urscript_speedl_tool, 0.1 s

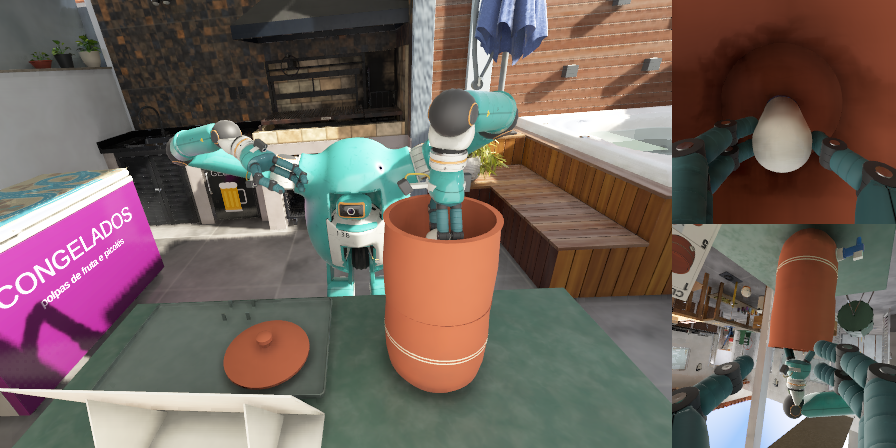R -123 242 703, 70 42 -58, 57 16 81, 55, tips 0 -37 145, 12 35 147, -12 35 147. L 171 322 548, -3 100 2, 1 -2 100, 44, tips 0 31 145, 12 -31 147, -12 -30 146. Base. Camera 639, -4 44 90, 100 8 0

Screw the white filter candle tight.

speedl(in_tool([0.000, 0.000, 0.000, 0.00, 0.00, 0.00]), a=5) # right
rq_move(143) # right
set_thumb([0.000, 0.000, 0.000]) # right
set_index([0.000, 0.000, 0.000]) # right
set_middle([0.000, 0.000, 0.000]) # right
speedl(in_tool([-0.005, -0.001, 0.005, -0.05, 0.00, 2.09]), a=5) # left
rq_move(195) # left
set_thumb([0.000, 0.000, 0.000]) # left
set_index([0.000, 0.000, 0.000]) # left
set_middle([0.000, 0.000, 0.000]) # left
set_base([0.000, 0.000, 0.00])
